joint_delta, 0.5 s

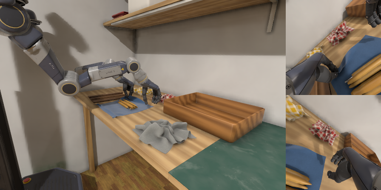R joints -23 40 39 70 -13 -67 -18, 636 -185 808, 0 1 -100, 100 5 0, 30, tips 15 24 125, 21 69 125, 4 69 125, -13 70 122, -28 72 109. L joints -14 33 -15 71 -12 -70 33, 594 29 790, 2 0 -100, -100 -6 -2, 0, tips 14 -38 125, 23 -48 125, 7 -49 126, -10 -43 56, -22 -42 51. Torso joints 554. Base. Camera 226 -893 1070, 44 86 -27, 89 -46 1

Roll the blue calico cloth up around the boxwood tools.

R440508502465325541776499t500500500i500500500m500499500r500500500l500500500 Lt503479492i497509496m498509495r499500500l501501501
